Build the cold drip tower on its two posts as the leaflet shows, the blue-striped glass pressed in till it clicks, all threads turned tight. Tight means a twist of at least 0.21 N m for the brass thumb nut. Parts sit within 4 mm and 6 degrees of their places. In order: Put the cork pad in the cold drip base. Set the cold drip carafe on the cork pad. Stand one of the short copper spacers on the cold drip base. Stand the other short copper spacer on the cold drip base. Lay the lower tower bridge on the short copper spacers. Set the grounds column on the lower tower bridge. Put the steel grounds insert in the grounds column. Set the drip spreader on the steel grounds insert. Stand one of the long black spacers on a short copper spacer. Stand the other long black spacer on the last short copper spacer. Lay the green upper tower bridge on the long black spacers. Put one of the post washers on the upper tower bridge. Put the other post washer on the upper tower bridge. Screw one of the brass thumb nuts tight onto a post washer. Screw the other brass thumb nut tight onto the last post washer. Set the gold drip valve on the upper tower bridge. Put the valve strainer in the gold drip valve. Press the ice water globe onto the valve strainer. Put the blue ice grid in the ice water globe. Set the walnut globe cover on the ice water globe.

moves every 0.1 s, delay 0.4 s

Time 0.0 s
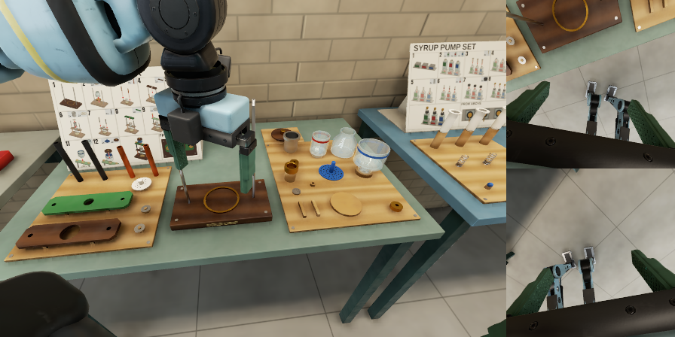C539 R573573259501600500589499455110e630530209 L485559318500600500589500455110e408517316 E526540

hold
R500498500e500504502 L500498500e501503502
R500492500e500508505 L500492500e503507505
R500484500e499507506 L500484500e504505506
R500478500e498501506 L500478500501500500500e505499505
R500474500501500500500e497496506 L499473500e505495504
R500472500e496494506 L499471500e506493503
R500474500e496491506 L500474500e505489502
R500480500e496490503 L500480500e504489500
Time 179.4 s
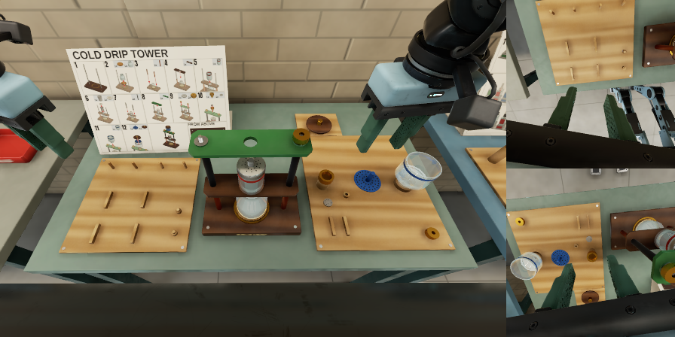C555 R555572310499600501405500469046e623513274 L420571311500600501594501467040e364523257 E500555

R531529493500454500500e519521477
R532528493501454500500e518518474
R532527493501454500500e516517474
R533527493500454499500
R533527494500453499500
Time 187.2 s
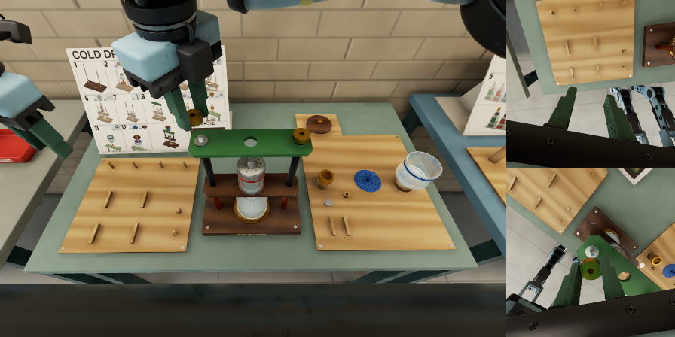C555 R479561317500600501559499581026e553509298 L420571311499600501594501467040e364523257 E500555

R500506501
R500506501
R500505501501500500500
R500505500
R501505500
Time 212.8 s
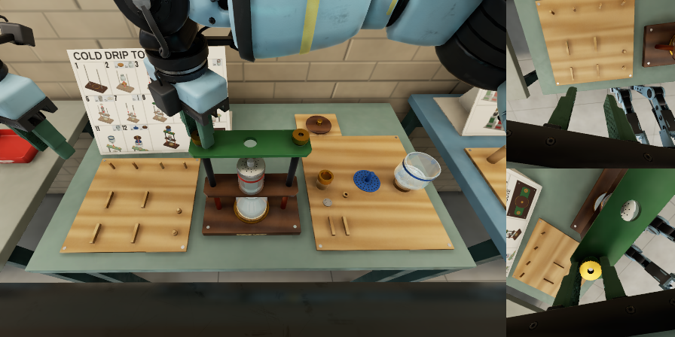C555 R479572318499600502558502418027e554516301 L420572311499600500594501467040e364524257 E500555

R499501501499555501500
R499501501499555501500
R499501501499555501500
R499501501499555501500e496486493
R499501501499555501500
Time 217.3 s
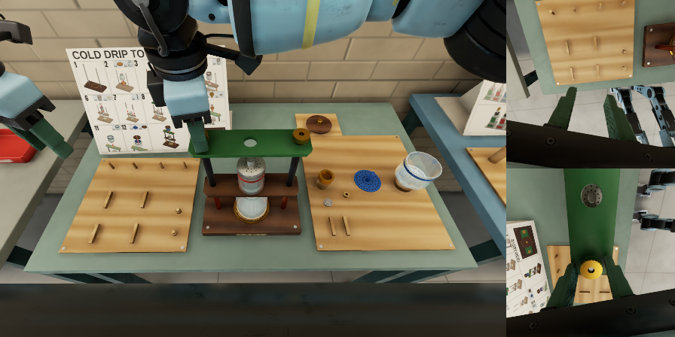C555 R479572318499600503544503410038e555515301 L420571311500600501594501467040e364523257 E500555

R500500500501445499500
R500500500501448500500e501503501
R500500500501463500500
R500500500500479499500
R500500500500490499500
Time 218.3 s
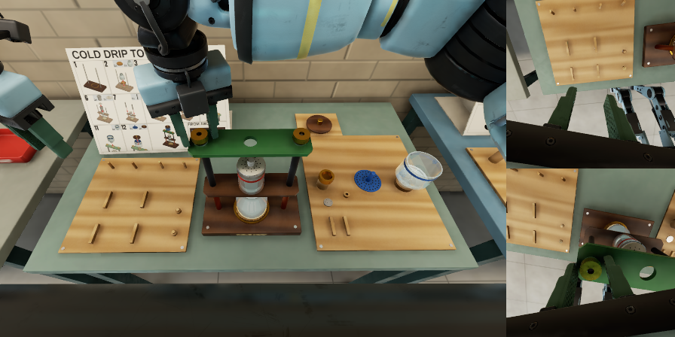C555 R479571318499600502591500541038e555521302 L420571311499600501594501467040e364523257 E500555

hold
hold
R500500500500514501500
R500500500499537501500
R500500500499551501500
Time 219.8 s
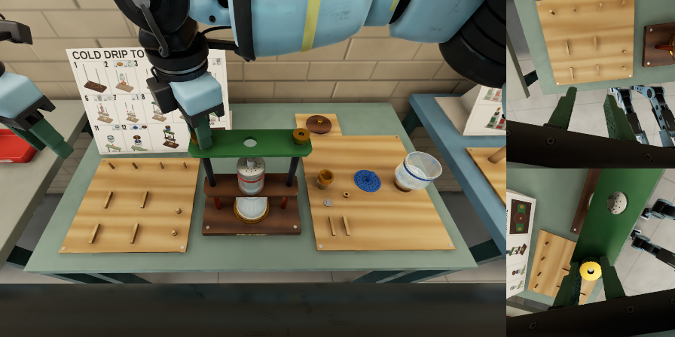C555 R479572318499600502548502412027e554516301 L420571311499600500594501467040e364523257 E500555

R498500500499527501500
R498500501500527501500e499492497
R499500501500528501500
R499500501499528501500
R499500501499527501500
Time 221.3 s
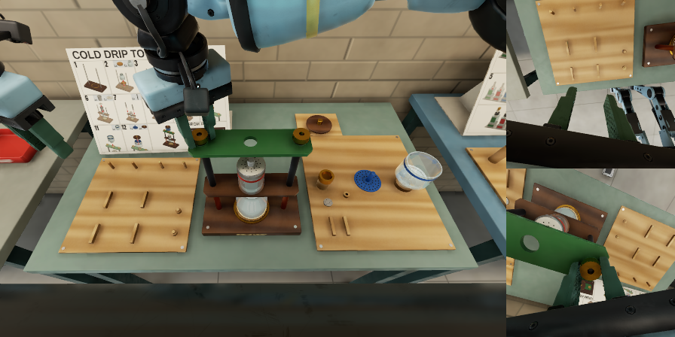C555 R479572318499600502412500452027e553507298 L420571311499600501594501467040e364523257 E500555

R499500501500527501500
R499500501500528501500
R499500501500528501500
R499500501500527501500
R499500501500527501500
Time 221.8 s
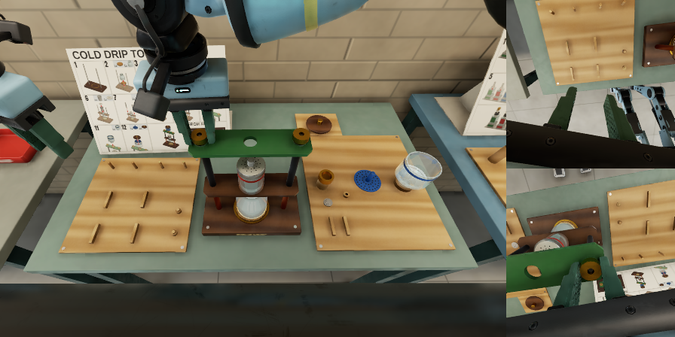C555 R479572318499600502400499508027e552503296 L420571311499600500594501467040e364523257 E500555

R500500501500528501500
R500500501500528501500
R500500501500528501500
R500500501500523501500
R500500501500515501500
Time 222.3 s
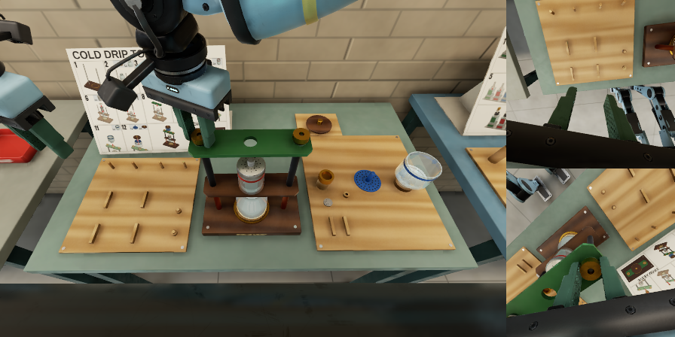C555 R479572318499600502418499557027e550500294 L420571311499600500594501467040e364523257 E500555

R500500500500496500500
hold
hold
hold
hold
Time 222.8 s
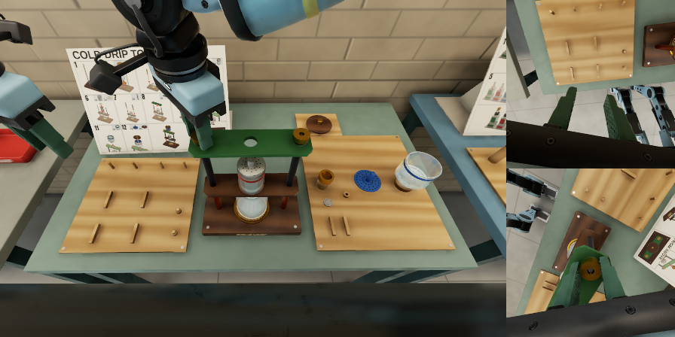C555 R479572318499600502432498574027e550498293 L420571311499600501594501467040e364523257 E500555

R500500500500503500500
R500500500500506500500
hold
hold
R500500500500502500530
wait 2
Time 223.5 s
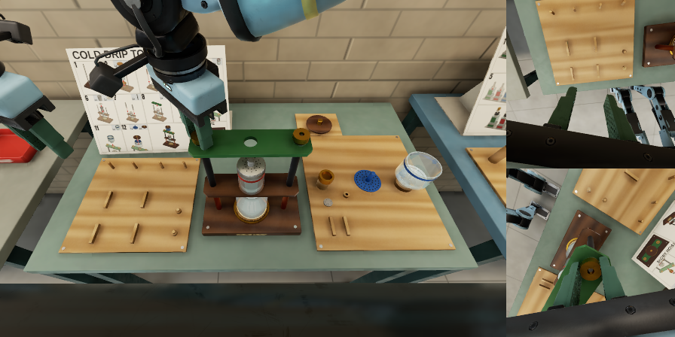C555 R479572318499600501433498574026e549498293 L420571311499600500594501467040e364523257 E500555

hold
hold
hold
R500498500
R501488501500498500500
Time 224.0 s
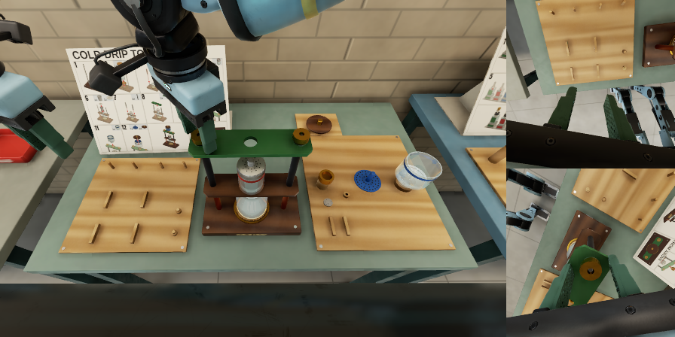C555 R479572318499600501434498575056e549498292 L420571311499600500594501467040e364523257 E500555

R503478502501494500500
R512475509502479500500
R522477515502463500500
R529483519503456500500
R533489520504455499500
R535496519504454498500
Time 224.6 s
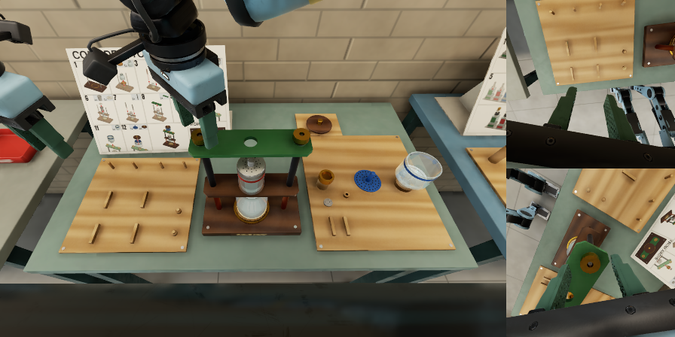C555 R480565318499600502428498569056e553496292 L420571311500600501594501467040e364523257 E500555

R536500518503454498500e534509503
R537505516503454498500
R537509514504454497500
R537513512505454497500
R535515511505455497500
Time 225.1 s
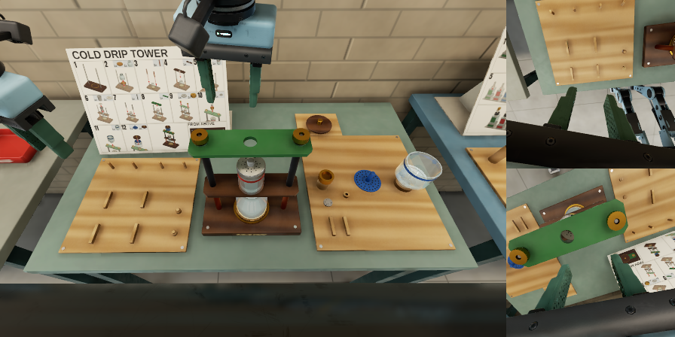C555 R497559328498600507400498493056e570500295 L420571311500600501594501467040e364523257 E500555

R534518509504455496500e532516497
R534521508504454495500e530514495
R533523506505454495500
R531526504505455495500
R530527503505455494500
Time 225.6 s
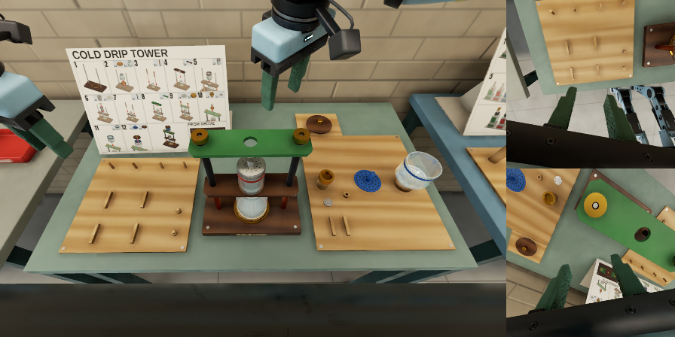C555 R517565335496599511440507420056e589509295 L420571311500600501594501467040e364523257 E500555

R528528502506455494500
R526530500506455493500e524516490
R525531498505455493500e521515490
R523532497505455492500e520516490
R521534496506455492500e517517491
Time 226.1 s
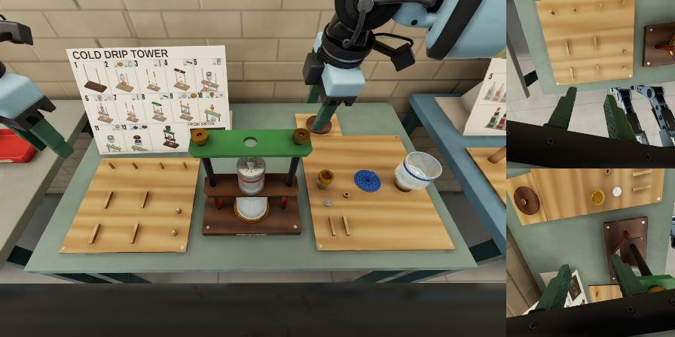C555 R534579338494599516523517404056e605520291 L420571311500600500594501467040e364523257 E500555

R519535495506455492500e517517490
R517536493506456491500e514515491
R513536491506457491500e512514492
R510534491506459491500e509513494
R507526493505468493500e506510496
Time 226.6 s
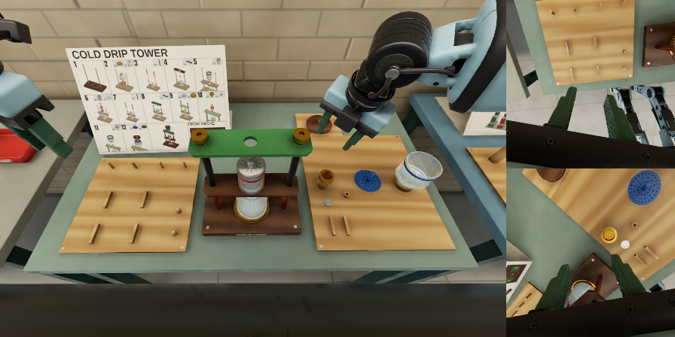C555 R547597336493598520589516457056e616529285 L420571311500600501594501467040e364523257 E500555

R503517495503479495500e503505498
R501509497501489497500
R500503499
R500501499500500500500
hold
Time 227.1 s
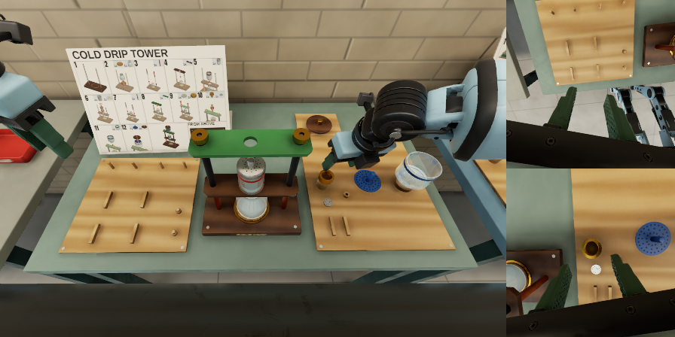C555 R553614332491597524596502527056e620535283 L420571311499600500594501467040e364523257 E500555

R500501501500500500504
R499508504
R498516506
R497521507
R497524508500499501500
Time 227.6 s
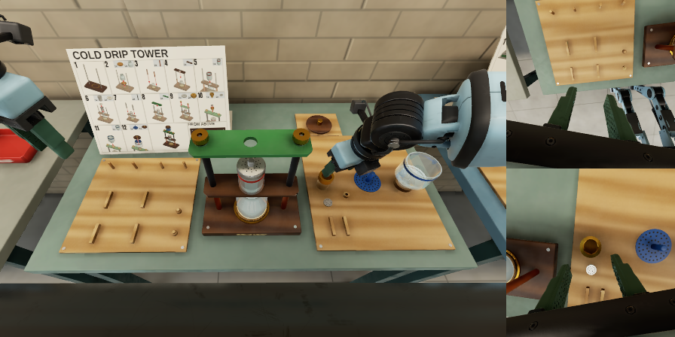C555 R553616332491597525594500533060e620535283 L420572311499600500594501467040e364523257 E500555

R498522508
R498519506
R498515504
R498512503
R500507502
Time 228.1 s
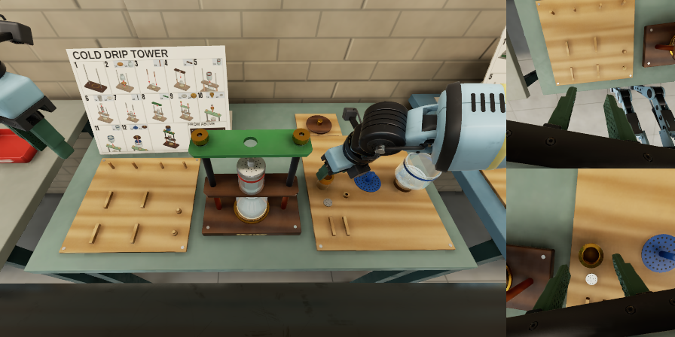C555 R552627336491597524594501534060e616541286 L420572311499600500594501467040e364523257 E500555

hold
R500500500
hold
R500500500500500500460
R500500500500500500460
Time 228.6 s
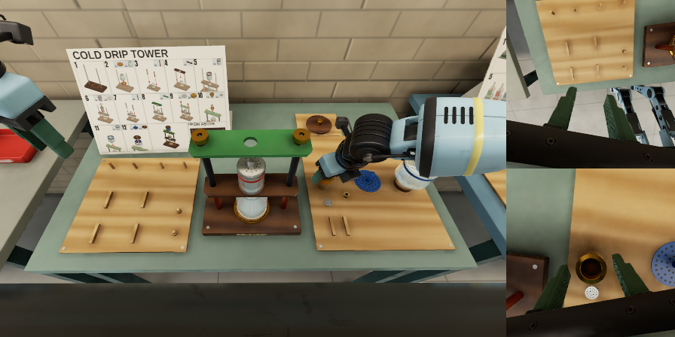C555 R551632337491597524594501534060e614544288 L420572311499600500594501467040e364523257 E500555

R500500500500500500460
R500500500500500500461
R500498500
R500487500
R500474500e505484497
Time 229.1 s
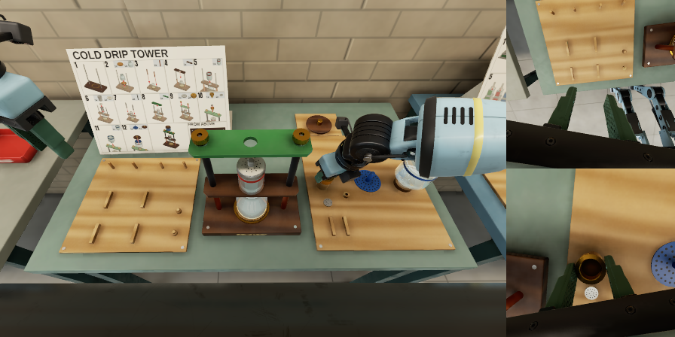C555 R551632337491597524594501534039e614544288 L420572311499600500594501467040e364523257 E500555

R500463502e504478497
R498457503e503477497
R494451507
R489451509500500499500
R482450509
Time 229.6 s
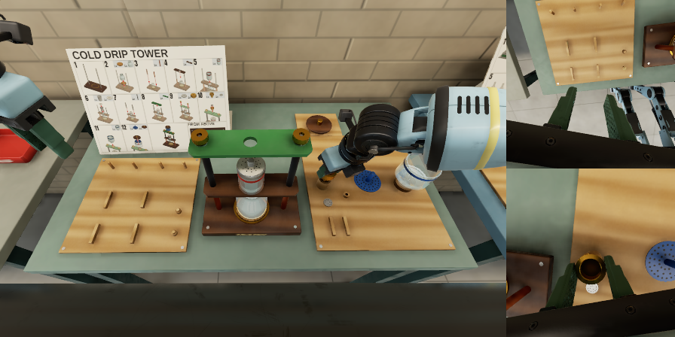C555 R551622338491597524594501534039e616539287 L420571311499600500594501467040e364523257 E500555

R477452505
R472454501e482475508
R468457497500499500500e478474508
R466459493
R464461490
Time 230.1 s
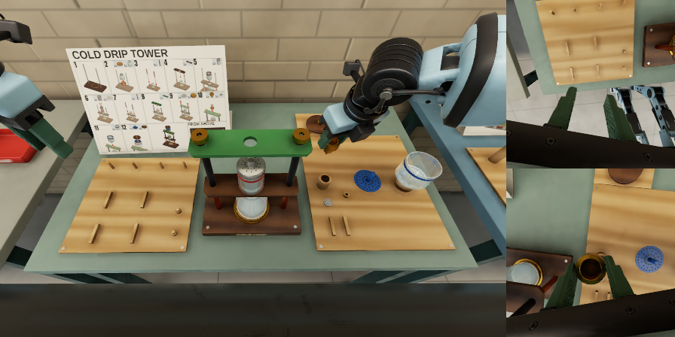C555 R544595341491596525594500534039e612526288 L420571311499600500594501467040e364523257 E500555

R462463488
R461465485
R460469481
R460474478e469478503
R461484473501499500500
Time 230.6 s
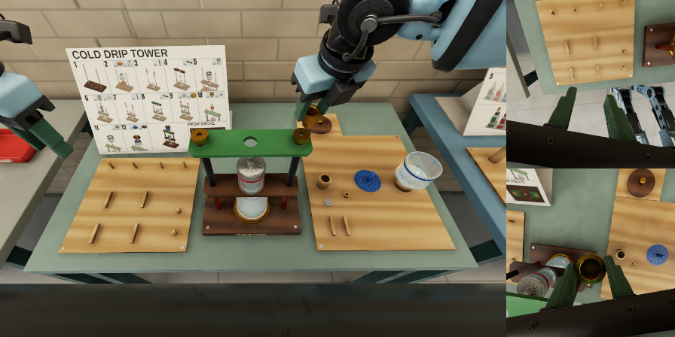C555 R525573337491596525594500535039e599514292 L420571311499600500594501467040e364523257 E500555

R466494469
R476503472500500500500
R486505480
R494504489
hold
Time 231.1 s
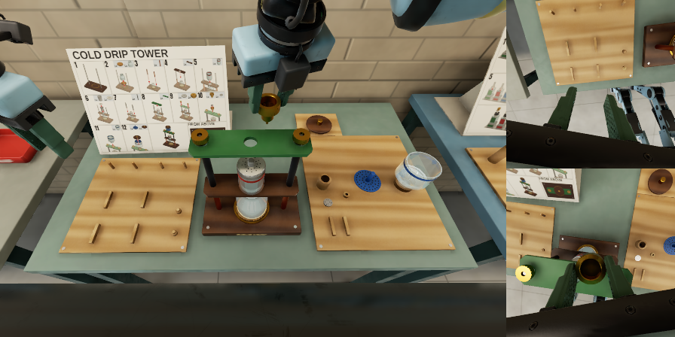C555 R504562324491596526594499535039e584504294 L421571311499600500594501467040e364523257 E500555

hold
hold
R500501500
R500503500
R500505500499500500500
R500505501
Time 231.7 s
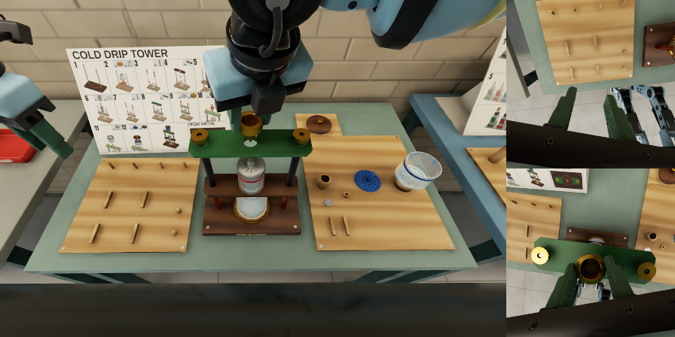C555 R500563318491596526594499535039e580503295 L420571311499600500594501467040e364523257 E500555

R500505501500500501500
R500505500
R500505500
R500505500
R500505500
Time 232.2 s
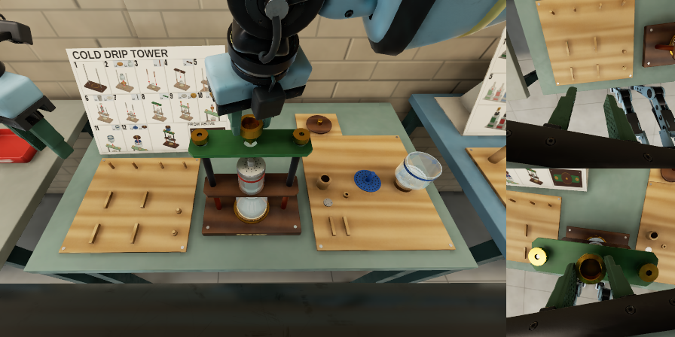C555 R500565319491596525594500535039e581505295 L420571311500600500594501467040e364523257 E500555

R500505500
R500505500
R500505500
R500505500
R500505500
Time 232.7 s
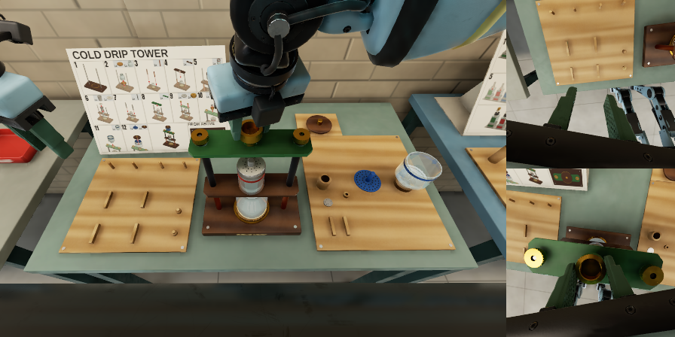C555 R500569319490596525594500535039e581506296 L420571311499600500594501467040e364523257 E500555

R500505499
R500505499
R500504500
hold
hold
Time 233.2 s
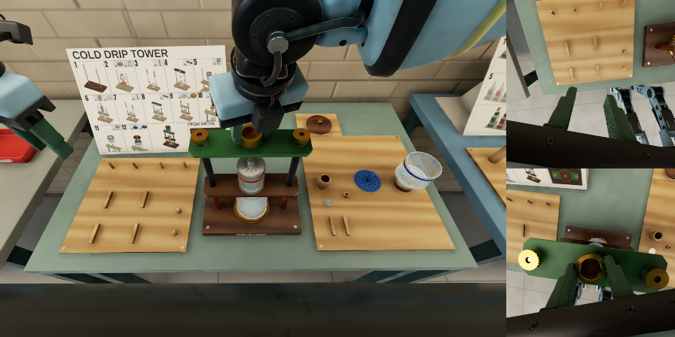C555 R500571318490596525594500535039e581508297 L420571311499600500594501467040e364523257 E500555

R500501500500500500516
hold
hold
hold
R501494498
R504483495499500500500
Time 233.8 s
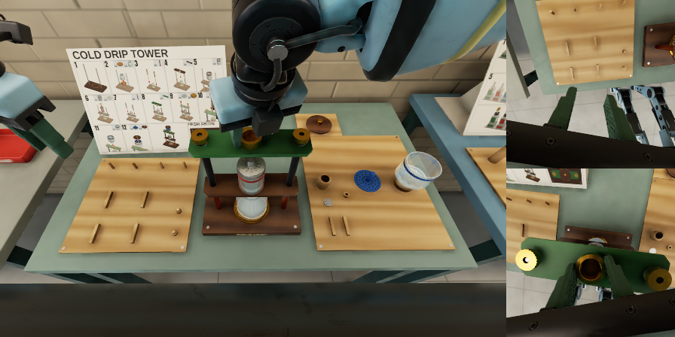C555 R500572318490596525594500535048e580508297 L420571311499600500594501467040e364523257 E500555

R514477489
R530481482497500499500
R542490478496500498500
R548501478496500498500e543501482
R550511481496500498500e545508481
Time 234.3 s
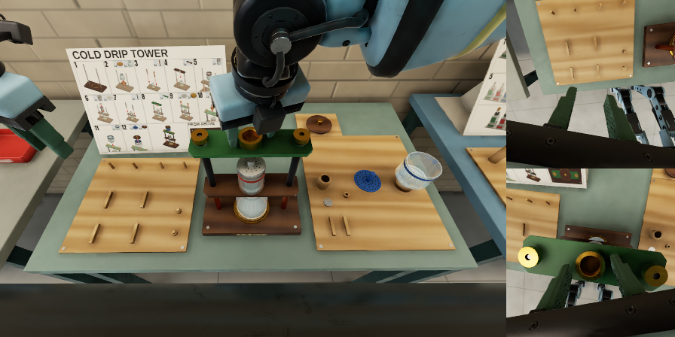C555 R501567317490596524594501535055e584505295 L421571311500600500594501467040e364523257 E500555

R549519486495500498500e544514481
R546526492495500498500
R542533497496500498500
R537539503496500498500
R531543509496500498500
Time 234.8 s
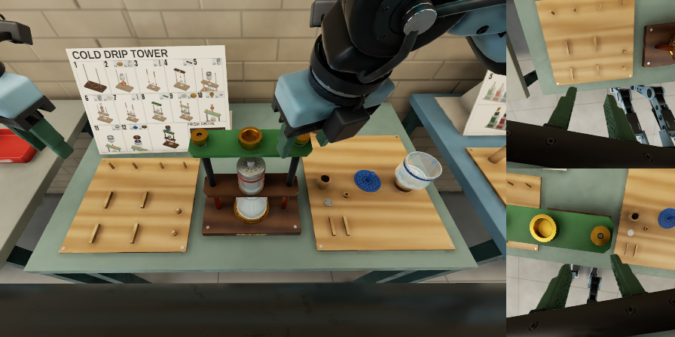C555 R525567306493598518594500535055e607508285 L420571311500600500594501467040e364523257 E500555

R525545513496500498500e511522497
R521547516496500498500
R516547519496501498500
R512548520496501498500
R508547520497500499500
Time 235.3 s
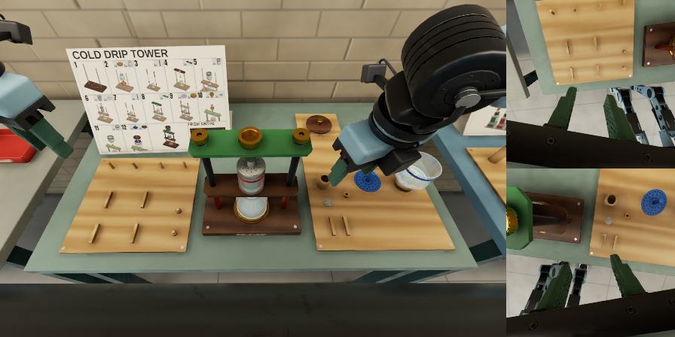C555 R545587307496599510594501535055e620522280 L420571311500600501594501467040e364523257 E500555

R505546520497500499500e488520513
R502539518497500499500e485516514
R500529513498500499500
R499517508
R499507503
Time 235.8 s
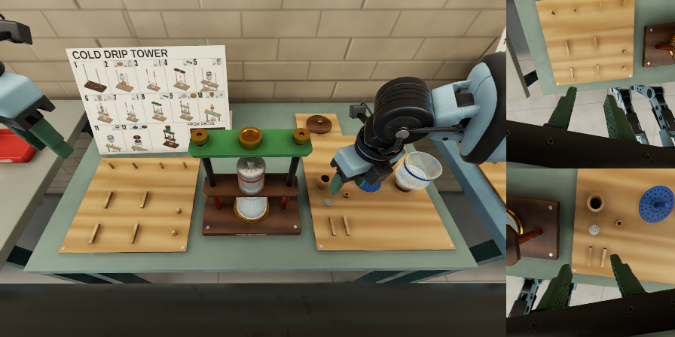C555 R553616319499600501594500535055e617535285 L420571311499600501594501467040e364523257 E500555

hold
hold
R500512500500500500488
R500525501
R500531500
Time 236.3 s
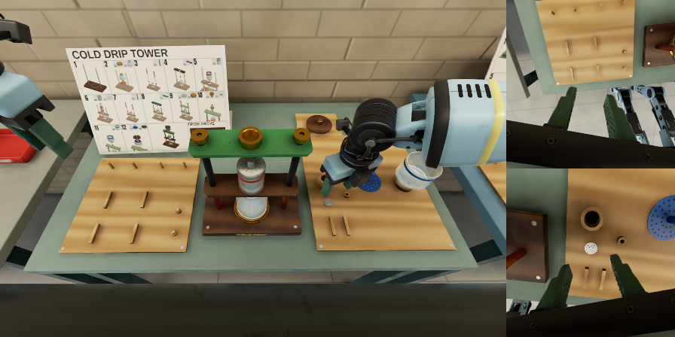C555 R553624322500600500594500535055e614539288 L420571311499600501594501467040e364523257 E500555

R500529501501500500500
R500524500
R500518500
R500510500
hold
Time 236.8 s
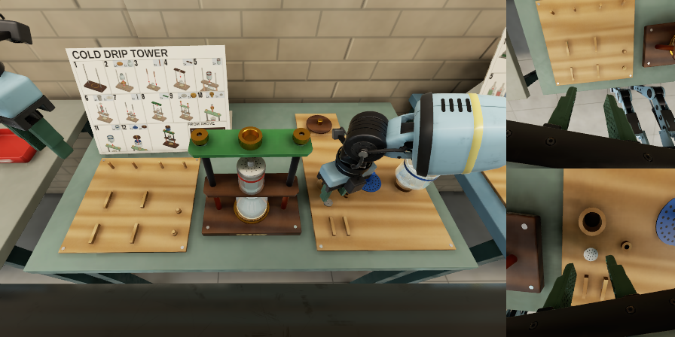C555 R553635322500600499594500535043e612545289 L420571311499600500594501467040e364523257 E500555

R500500500
hold
R500500500500501500475
hold
R500500500500500500500
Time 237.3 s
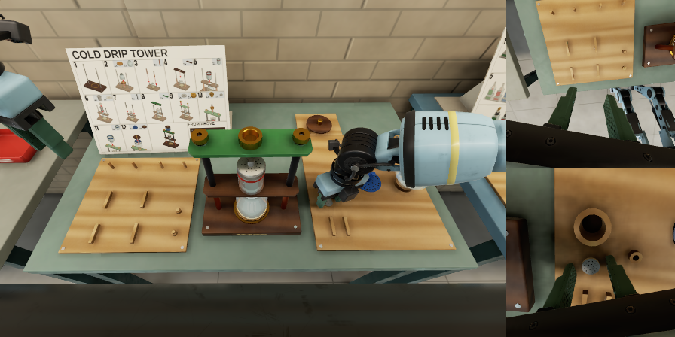C555 R553641323500600500594500535043e611548290 L420571311499600501594501467040e364523257 E500555

hold
R500498500
R500487500
R500474501500500500493e505482498
R500461502500500500504
R500453503
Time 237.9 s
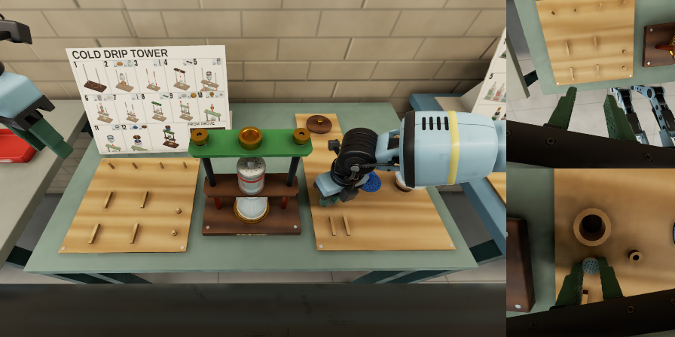C555 R553641323500600500594500534023e611548290 L420571311499600500594501467040e364523257 E500555

R499449505
R497448506
R495448506e499473498
R492449506
R488450506
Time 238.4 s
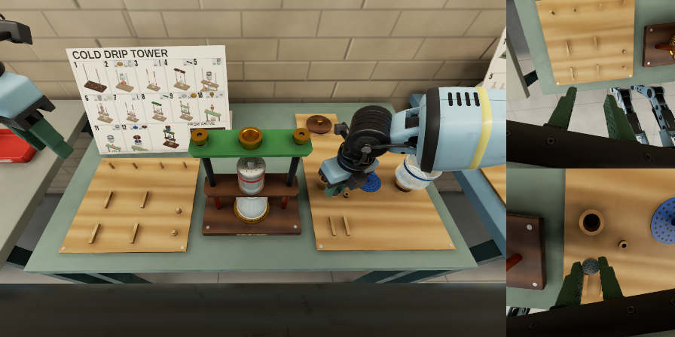C555 R553622324500600500594500534023e614537288 L420571311500600500594501467040e364523257 E500555

R485452505
R481452504500499500500
R478453502e484475504
R474456499e480474505
R469459498
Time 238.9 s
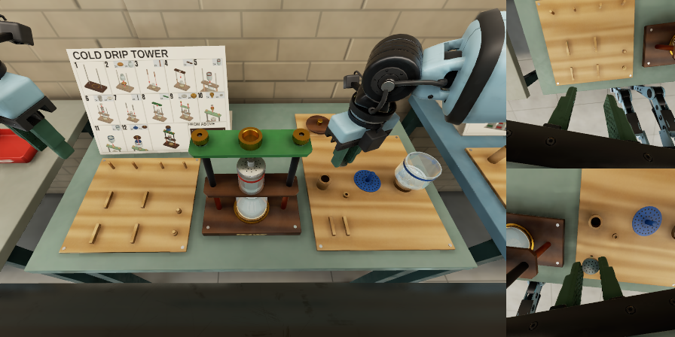C555 R547592327500600500594500534023e612524288 L420572311499600500594501467040e364523257 E500555

R464464495
R459470491
R455480488
R453489486e462487509
R452497486
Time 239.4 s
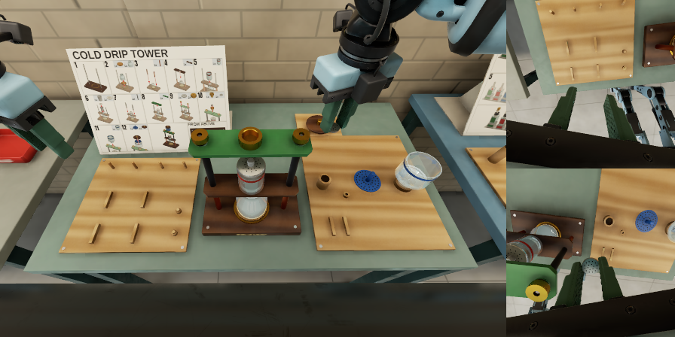C555 R534570327500600500594500535023e600512291 L420571311499600500594501467040e364523257 E500555

R455502487501500500500
R465503491
R476502495
R488501497
hold
